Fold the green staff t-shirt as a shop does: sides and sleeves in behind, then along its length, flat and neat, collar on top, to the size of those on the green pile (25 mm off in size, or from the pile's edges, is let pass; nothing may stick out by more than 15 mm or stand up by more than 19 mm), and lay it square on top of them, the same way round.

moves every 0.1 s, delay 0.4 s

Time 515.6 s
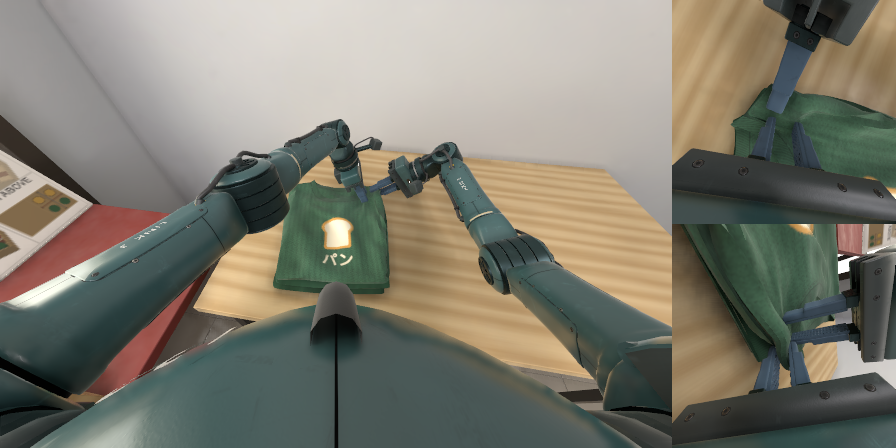C549 R530617381425565513436424511014e575583299 L527617375543590501500501400024e472553308 E500550

hold
R500500500500500500503
hold
R500499500
R501499500
R501499500500500500504
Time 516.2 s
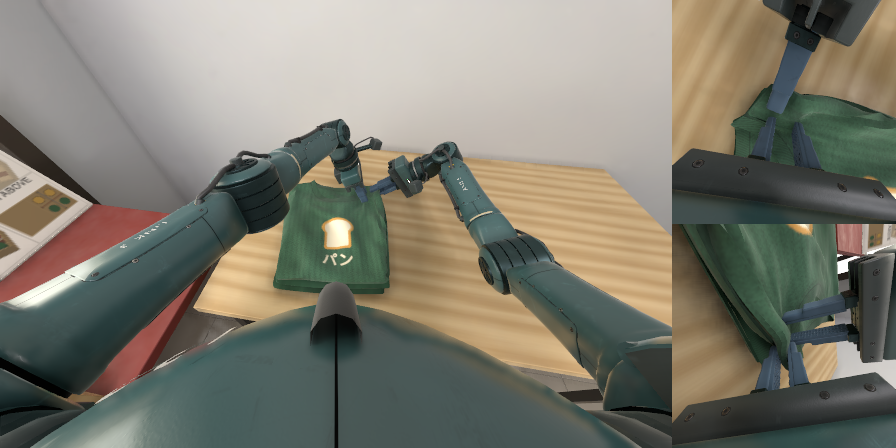C550 R530617381425565513436424511011e575583299 L527617375543590501500501400024e473553308 E500550

R501499501
R502499501
R503499500
R505499500
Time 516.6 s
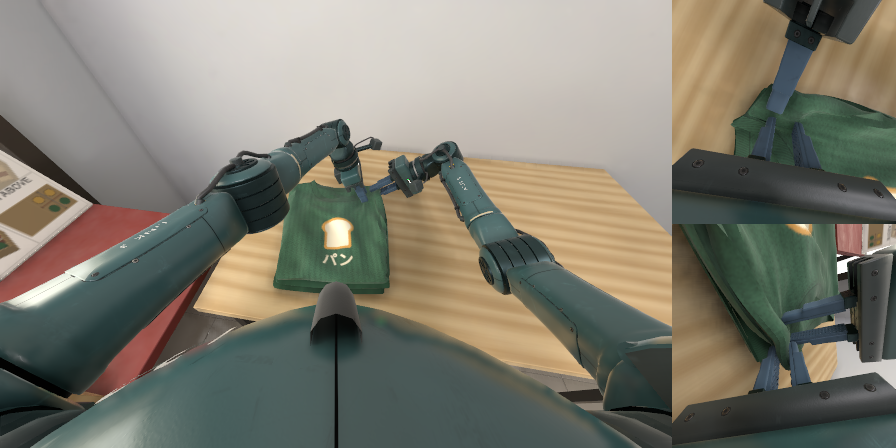C549 R530617381425565513436424511018e575583299 L527617375543590501500501400024e473553308 E500550

R506500500
R507500500500500500503
R508500500
R509499500
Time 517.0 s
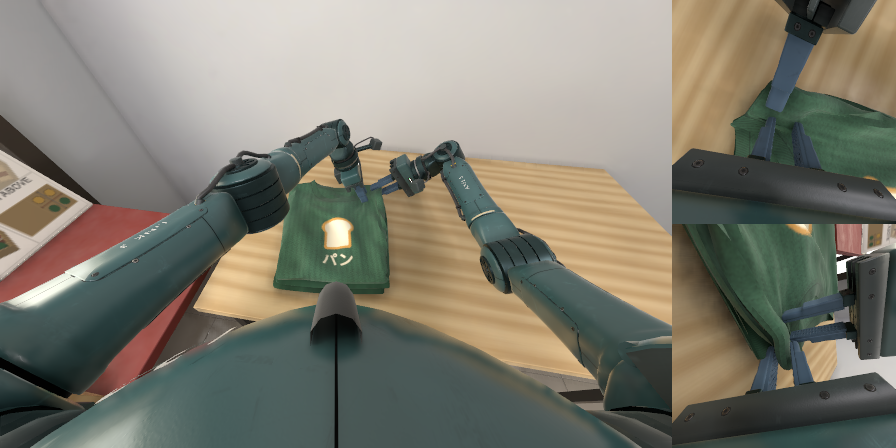C550 R531616381425565513436424511018e576583299 L527617375543590501500501400024e473553308 E500550

R509499500
R509500500
R509500500
R510499500
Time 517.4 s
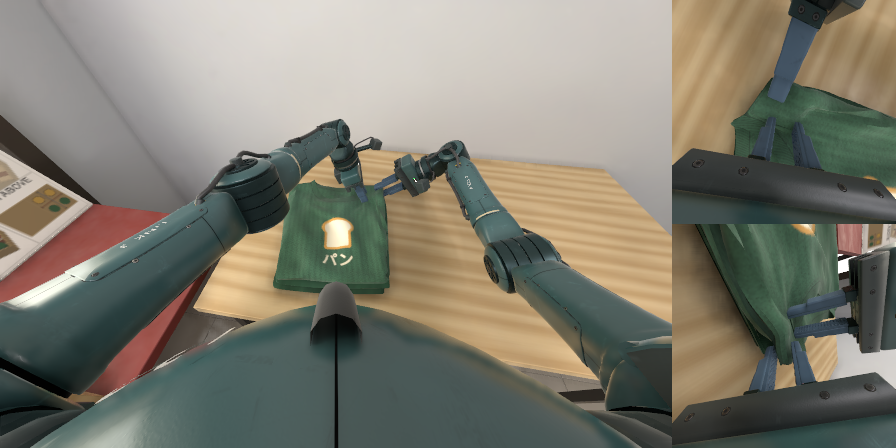C549 R534616381425565513436424511021e577582299 L527617375543590501500501400024e473553308 E500550

R510499500
R509499500
R509499500
R508499500500500500503
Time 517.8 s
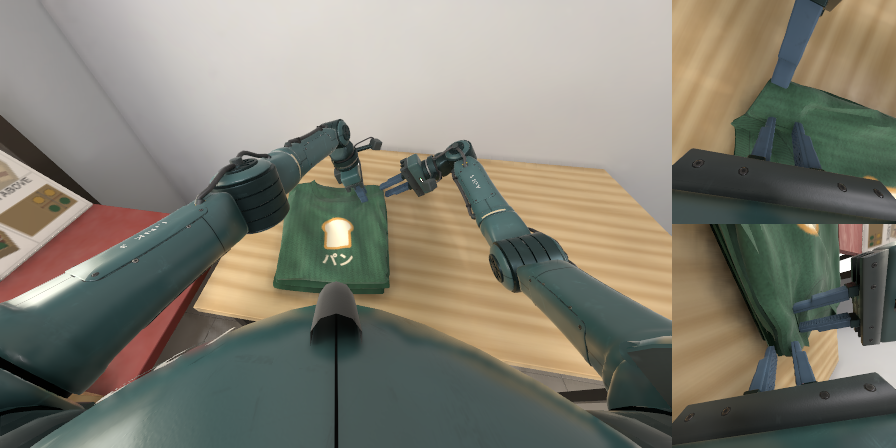C550 R538616381425564513436424511021e579581299 L527617375543590501500501400024e473553308 E500550

R507499500
R506499500
R506499500
R505500500
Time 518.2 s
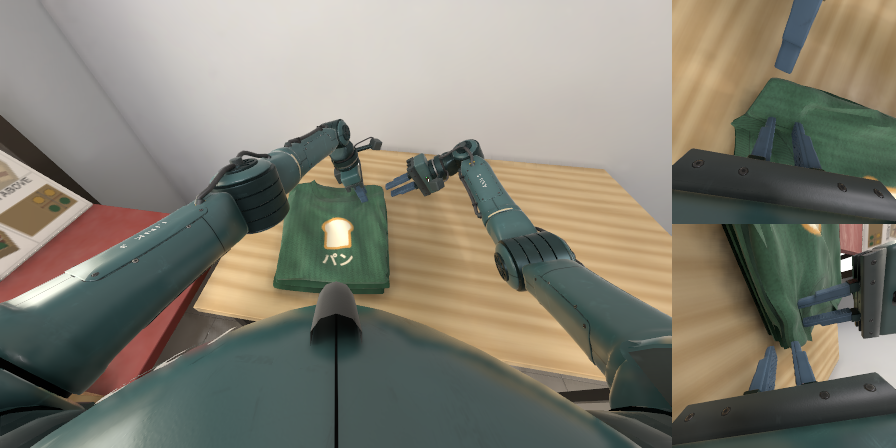C550 R542616381425564513436424511021e581580299 L527617375543590501500501400024e473553308 E500550

hold
hold
hold
R499498500500500499497
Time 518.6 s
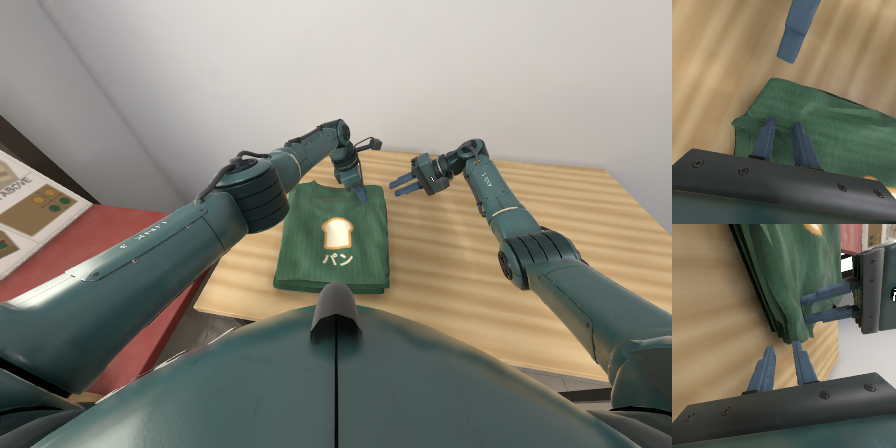C550 R545615381425564513437423511024e582580299 L527617375543590501500501400024e473553308 E500550

R499496500500500499495
R500495500
R500494500499500499497
R498493500
R497493500500500499497
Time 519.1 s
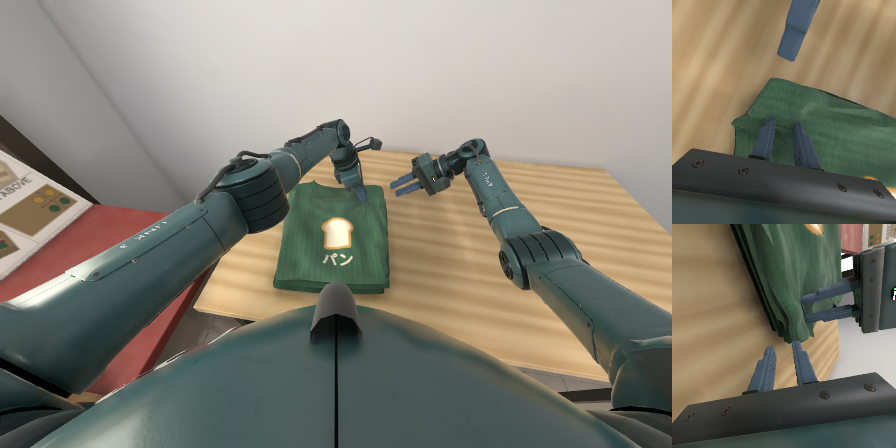C550 R545615381425565513436424511021e582580299 L527617375543590501500501400024e473553308 E500550

R497493500500500498500
R496493499500500498496
R495494500499500498500
R494497500499500497500
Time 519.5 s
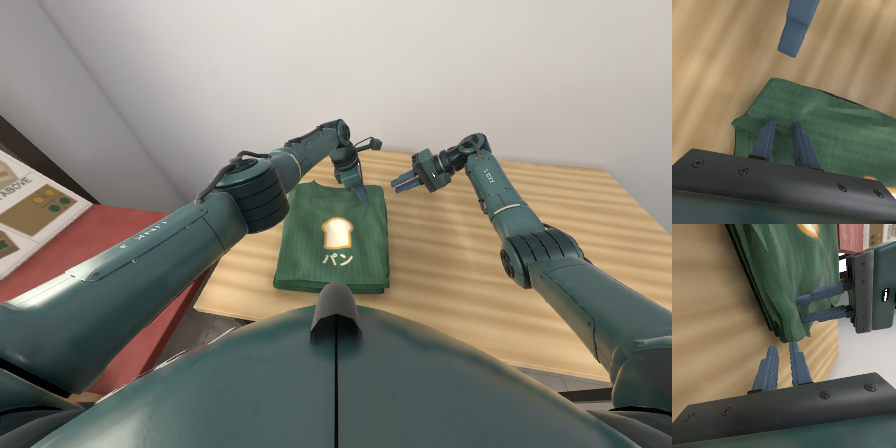C550 R545612381426566513435425512016e583579299 L527617375543590501500501400024e473553308 E500550

R492498500500500497500
R490500500500500497497
R488502500499500496500
R485502500499500496495
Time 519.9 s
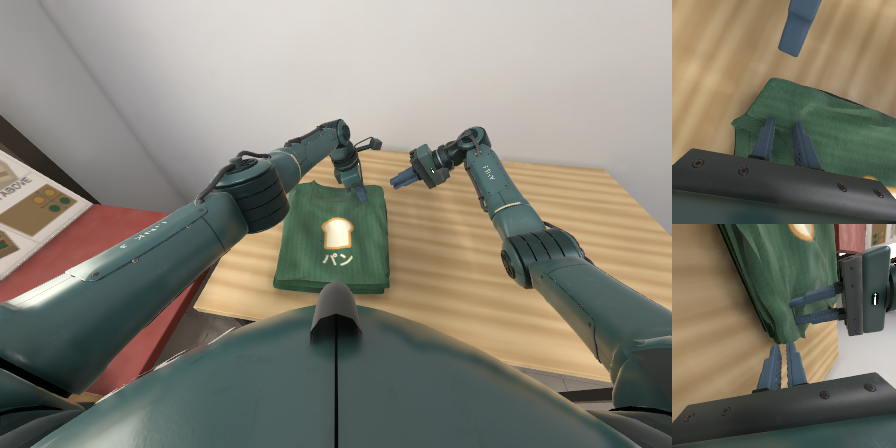C549 R543609381428568512433427512009e583579299 L527617375543590501500501400024e473553308 E500550

R485502500499500496500
R486502500499500496500
R489502500500500497500
R492503499
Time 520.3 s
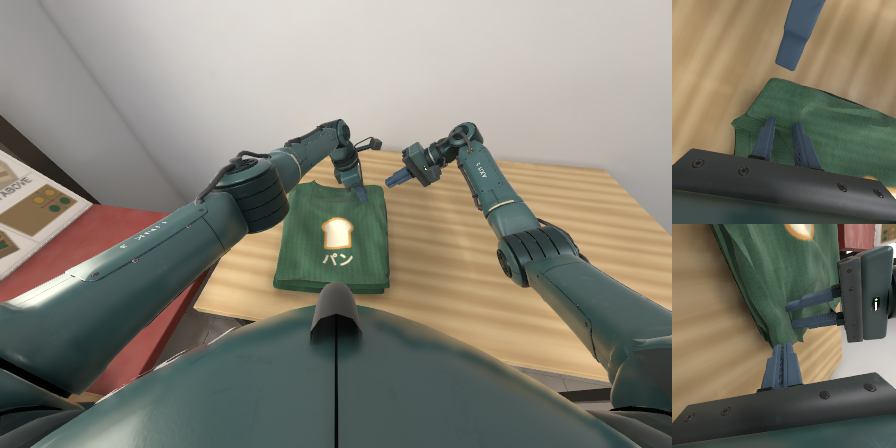C549 R540609381431571512430430512002e581579300 L527617375543590501500501400024e473553308 E500550

R493504499
R494505500500500499500e493503500
R496506501
R497507500
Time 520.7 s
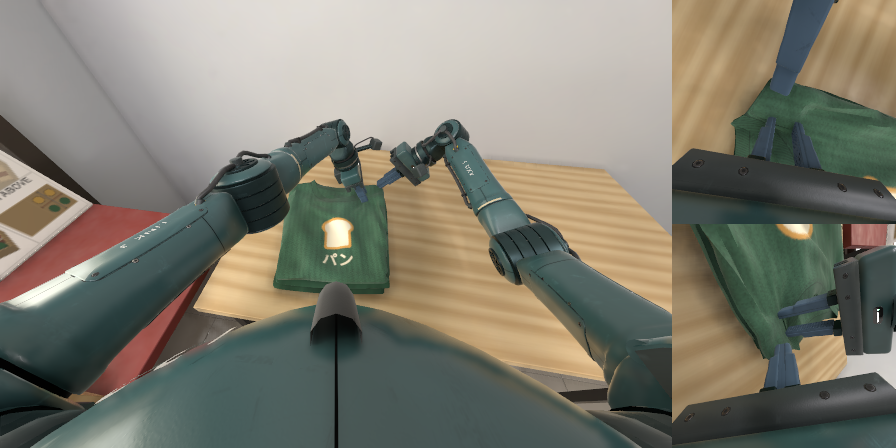C550 R533610381436576511425435513000e578578301 L527617375543590501500501400024e473553308 E500550

R497507500
R497507500
R498507500
R500506500
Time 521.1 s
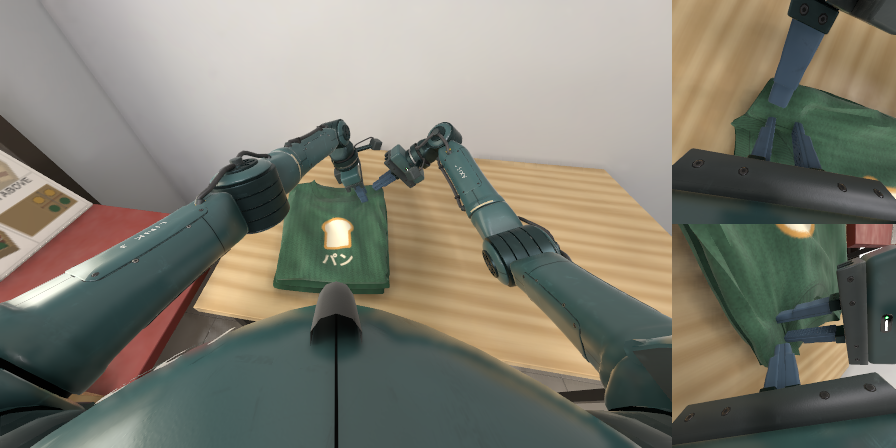C550 R530612381437577511424436513000e576580301 L527617375543590501500501400024e473553308 E500550

R500505500
R500504500
R500503500
hold
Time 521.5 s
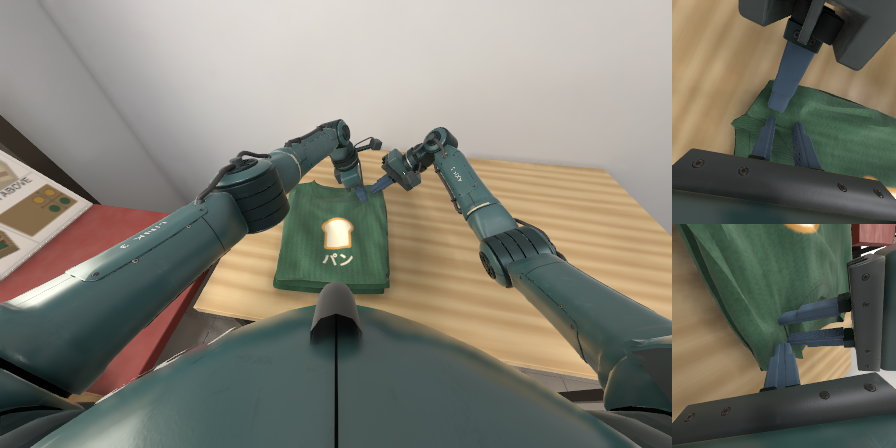C550 R529615381437577511424436513000e575580301 L527617375543590501500501400024e473553308 E500550

hold
hold
R500501500
hold
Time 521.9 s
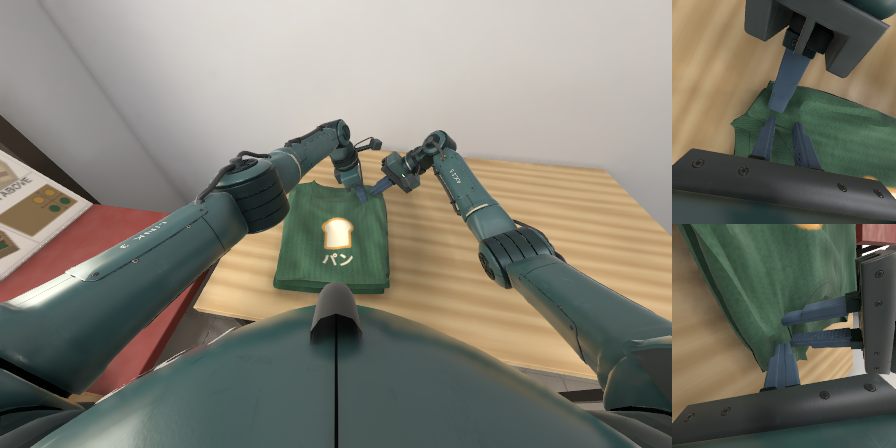C549 R529617381437577511424436513000e575581301 L527617375543590501500501400024e473553308 E500550

R500502500
R500503500
R500503500
R500502500
hold
R500501500
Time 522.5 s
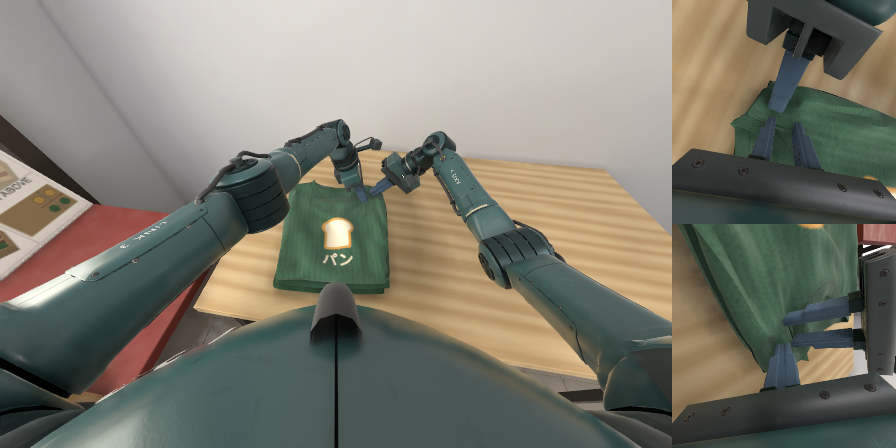C549 R529618381437577511424436513000e575581301 L527617375543590501500501400024e473553308 E500550

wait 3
R500499500 L500498500e493502503
R500497501 L500496500e487503505
R500495501 L500495500e488502505
R500494500 L500495499e490500505
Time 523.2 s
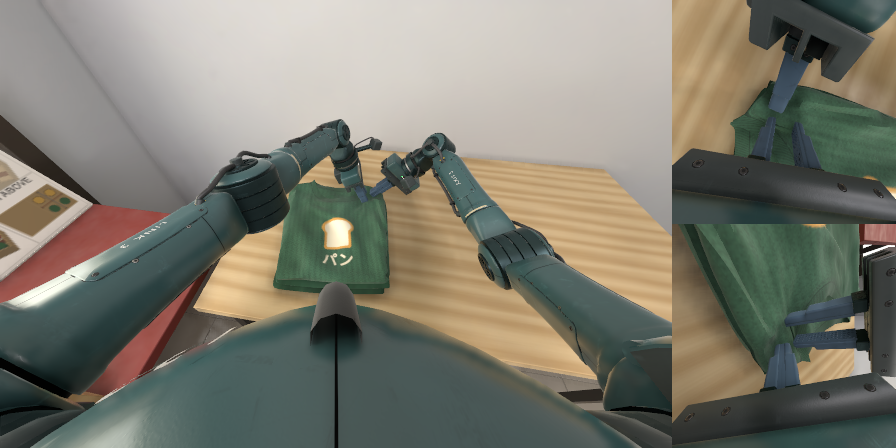C549 R529618381437577511424436513000e575581300 L527617375543590501500501400024e473553308 E500550

R501494500 L500493500e491499504
R501494500 L500492500e493499504
R501493500 L499492501e493497503
R501492500 L499491500
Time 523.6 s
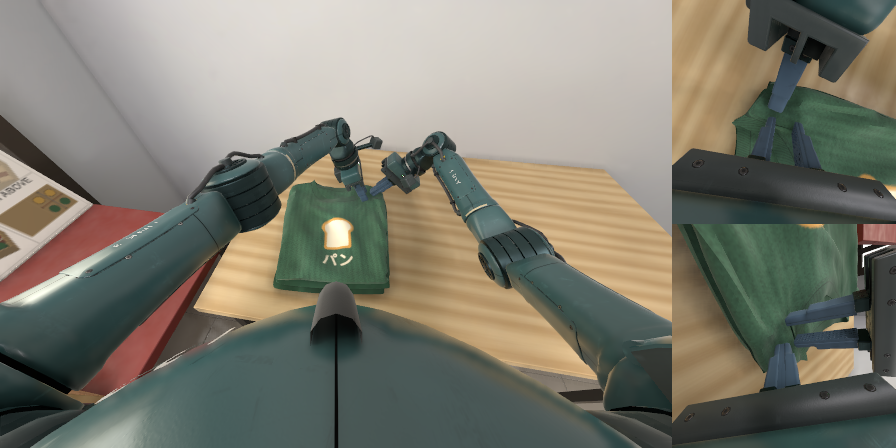C550 R529618381437577511424436513000e575581301 L527616375543590501500501400024e469554309 E500550

R501492500 L499491500
R502492500 L498491500
R502492500 L499491500499499500500
R502492500 L498491500499497501500
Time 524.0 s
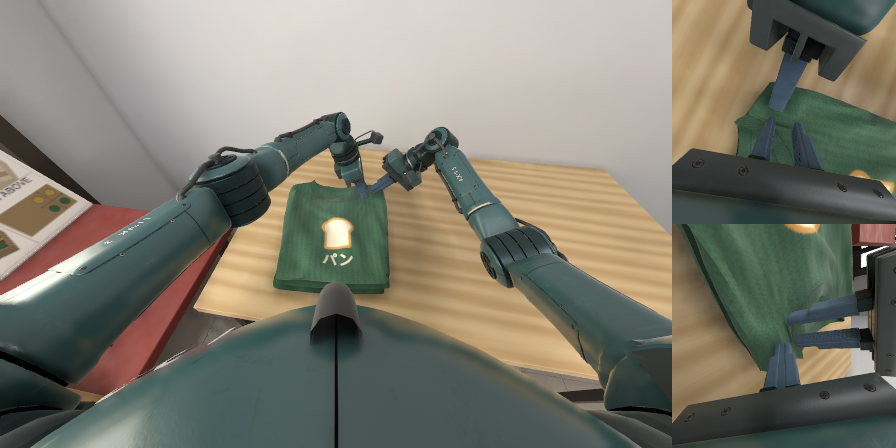C550 R530614381437577511424436513000e575580301 L526612375542591501500501400024e465553310 E500550

R502492500501497499500 L495491500499494502500
R503493499502493497510 L492492501499492503500
R503494498503489496507 L489492500499490503500
R504495497503487495505 L486492499499490503503
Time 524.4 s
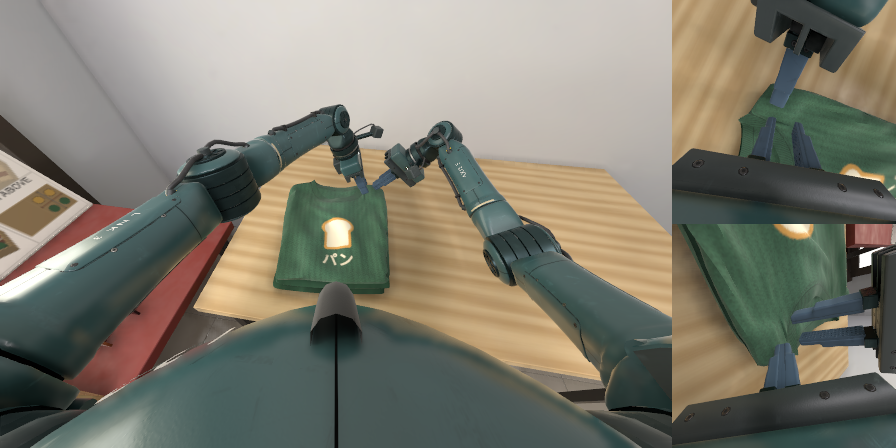C550 R530611381437577511424436513000e576579301 L526608375542591501501500400024e462552311 E500550

R504494497504486495500 L481492500499490504500
R505494497504486495504 L479491499498489504500
R506494496504486495500 L477491499498489504500
R506494495504486494500 L475492499498489504500
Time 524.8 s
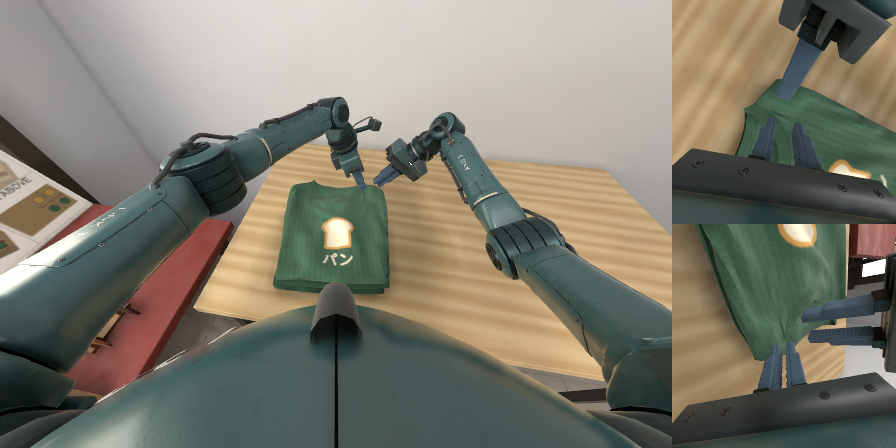C550 R532608381439579508421438504008e577576303 L523605375538592504512499401024e455550313 E500550

R506493495505485494500 L472492499499488504500
R507494495505485494505 L471492498499489504500
R507494495504485495500 L471493499498489504503
R508494494504485495503 L472494500498488504500e481491498
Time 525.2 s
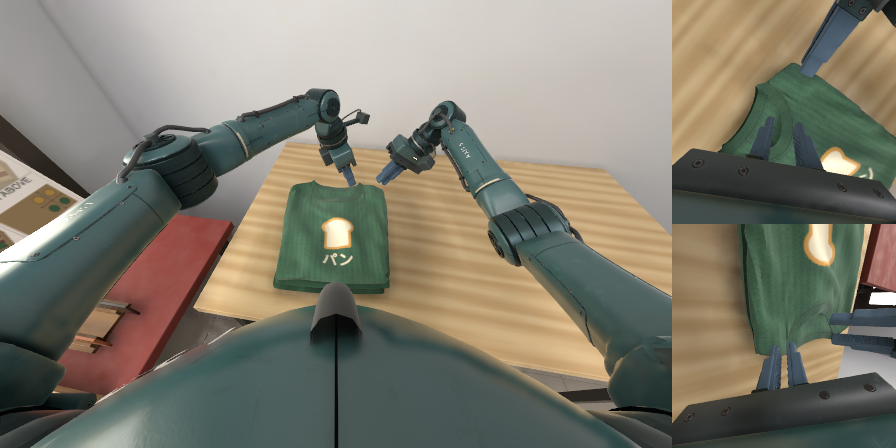C550 R534605379444583500418445483010e576571306 L513601375532594508529499404027e445548314 E500550

R508494493505484494500 L472495499498488504500
R508494493505484494503 L473495500498487504500
R508495493504485494500 L474496500497485503500
R509495493504485495503 L476496500497483502503
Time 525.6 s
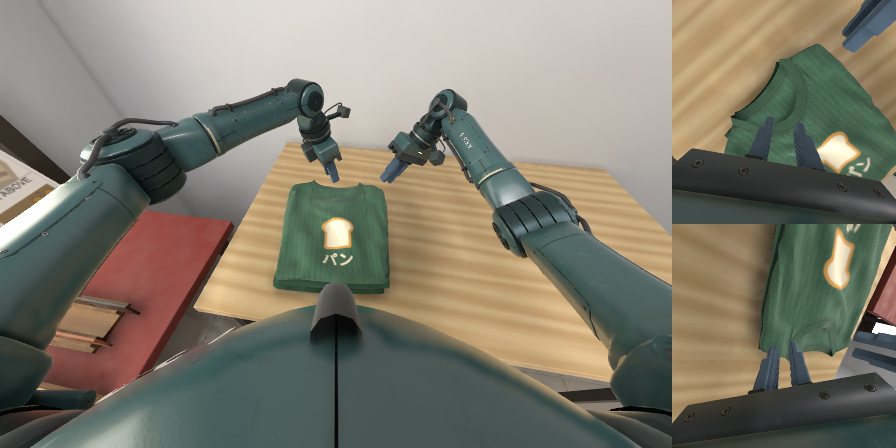C549 R537602377452588494420454460015e577567308 L501597375524596511545499411030e434546314 E500550

R510495492505485495500e505501499 L476495501497482502500
R510495492505485495500 L476495501496482501500
R509496492504486495500 L476496500496483501500
R509496492504486494505e513493498 L476497500497483501500
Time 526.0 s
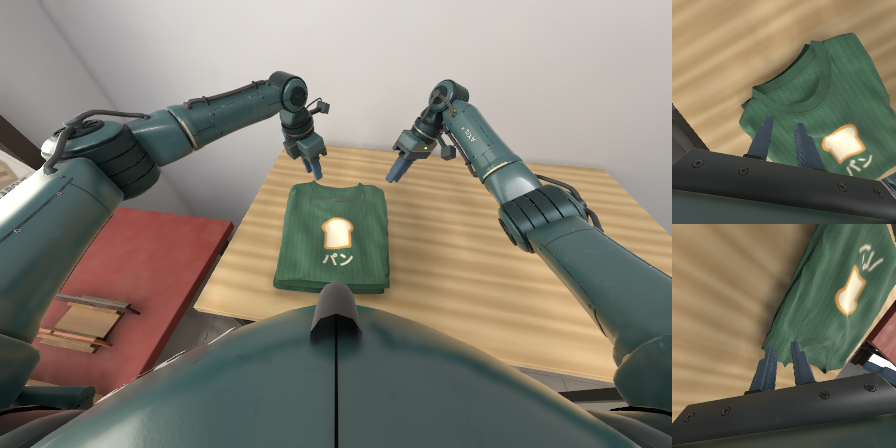C549 R540600374461592490428463442021e579565308 L490596375517598513560500420030e427543313 E500550

R509496492504486495500e516490498 L477497501497484501500
R510497492504487495500e516492497 L477497501497484502503
R510498492503487495500e516492495 L478497500497484502500
R510497492503487496504e516490496 L478497500497485501500
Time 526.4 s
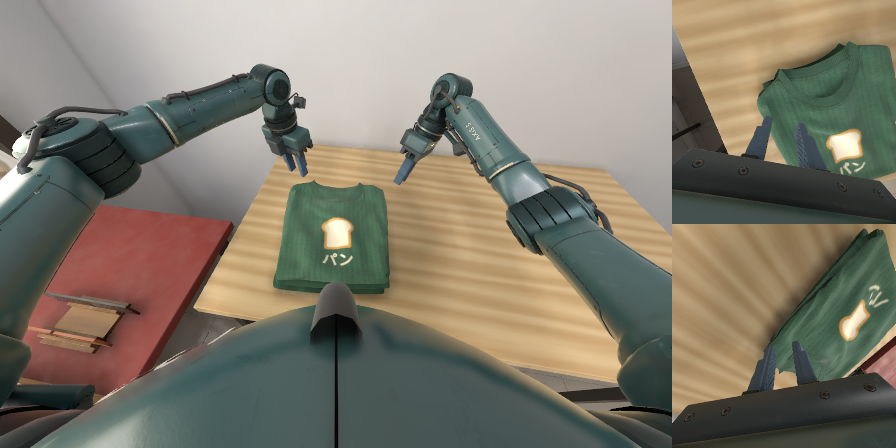C550 R545597370472595489443474422024e581565307 L478594375511599511582497443033e422542311 E500550

R509497492503488496500e515490496 L479498501497486501500
R508498492503489496500e515490495 L480498501498487501500
R509499492503489496500 L481498501498487501500
R509499493503490496504 L482499501498487501503
